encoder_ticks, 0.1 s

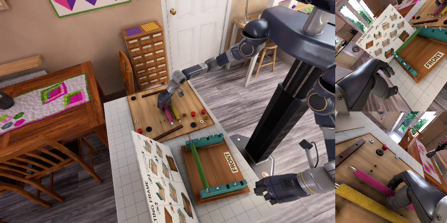R joints 62 46 -75 87 34 -63 19, 559 -304 888, 0 0 -100, 100 -3 0, 17, tips 15 31 124, 24 62 125, 6 63 125, -10 40 59, -21 39 53. L joints 84 45 -47 116 66 -103 -16, 383 360 1052, 0 0 -100, -94 34 0, 32, tips 15 -23 124, 23 -70 125, 6 -70 125, -10 -40 66, -22 -39 60. Torso joints 629. Base. Camera 710 421 1715, -14 -64 -76, -94 33 -10
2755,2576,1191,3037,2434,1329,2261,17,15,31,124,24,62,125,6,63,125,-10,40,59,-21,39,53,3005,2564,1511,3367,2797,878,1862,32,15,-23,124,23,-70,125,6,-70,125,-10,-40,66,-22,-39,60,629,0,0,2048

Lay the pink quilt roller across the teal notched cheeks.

2750,2597,1210,3062,2449,1294,2268,2,17,50,117,22,52,122,6,53,121,-10,41,57,-21,40,52,3005,2564,1511,3367,2797,878,1862,32,15,-23,124,23,-70,125,6,-70,125,-10,-40,66,-21,-39,60,629,0,0,2048
